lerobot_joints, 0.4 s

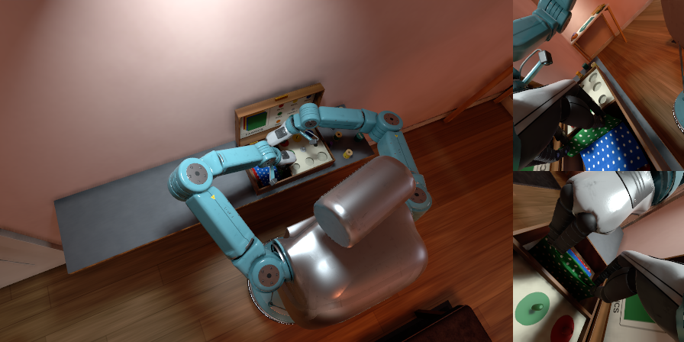R joints 87 30 -80 99 84 -56 -29, 509 -12 96, 22 1 -97, -2 100 0, 0, tips 15 43 123, 16 57 124, 7 45 62. L joints 122 23 -122 116 99 -24 0, 398 -10 98, 0 0 -100, -8 100 0, 0, tips 8 -41 125, 17 -51 126, 7 -45 65. Torso joints 252. Base. Camera 69 347 1136, 32 -23 -92, -40 -91 9
{"right_j1.pos": 86.6, "right_j2.pos": 29.6, "right_j3.pos": -80.1, "right_j4.pos": 99.2, "right_j5.pos": 83.7, "right_j6.pos": -56.2, "right_j7.pos": -28.5, "right_grip.pos": 0, "right_thumb_x.pos": 15.0, "right_thumb_y.pos": 43.1, "right_thumb_z.pos": 123.4, "right_index_x.pos": 16.1, "right_index_y.pos": 56.9, "right_index_z.pos": 124.2, "right_middle_x.pos": 6.5, "right_middle_y.pos": 44.8, "right_middle_z.pos": 62.4, "left_j1.pos": 121.9, "left_j2.pos": 23.5, "left_j3.pos": -122.0, "left_j4.pos": 116.5, "left_j5.pos": 99.3, "left_j6.pos": -24.4, "left_j7.pos": -0.3, "left_grip.pos": 0, "left_thumb_x.pos": 8.1, "left_thumb_y.pos": -41.1, "left_thumb_z.pos": 124.9, "left_index_x.pos": 17.3, "left_index_y.pos": -51.1, "left_index_z.pos": 125.6, "left_middle_x.pos": 6.7, "left_middle_y.pos": -44.9, "left_middle_z.pos": 65.0, "t1.pos": 251.8, "forward.pos": 0.0, "left.pos": 0.0, "turn_left.pos": 0.0}

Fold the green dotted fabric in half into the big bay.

{"right_j1.pos": 85.3, "right_j2.pos": 26.6, "right_j3.pos": -81.4, "right_j4.pos": 97.4, "right_j5.pos": 81.0, "right_j6.pos": -54.5, "right_j7.pos": -27.2, "right_grip.pos": 0, "right_thumb_x.pos": 16.8, "right_thumb_y.pos": 54.1, "right_thumb_z.pos": 119.1, "right_index_x.pos": 17.5, "right_index_y.pos": 48.1, "right_index_z.pos": 121.1, "right_middle_x.pos": 6.5, "right_middle_y.pos": 44.8, "right_middle_z.pos": 62.3, "left_j1.pos": 121.5, "left_j2.pos": 25.5, "left_j3.pos": -125.0, "left_j4.pos": 117.7, "left_j5.pos": 97.8, "left_j6.pos": -22.3, "left_j7.pos": -1.7, "left_grip.pos": 0, "left_thumb_x.pos": 15.8, "left_thumb_y.pos": -50.5, "left_thumb_z.pos": 122.7, "left_index_x.pos": 18.7, "left_index_y.pos": -42.2, "left_index_z.pos": 122.6, "left_middle_x.pos": 6.7, "left_middle_y.pos": -44.9, "left_middle_z.pos": 65.1, "t1.pos": 250.4, "forward.pos": 0.0, "left.pos": 0.0, "turn_left.pos": 0.0}
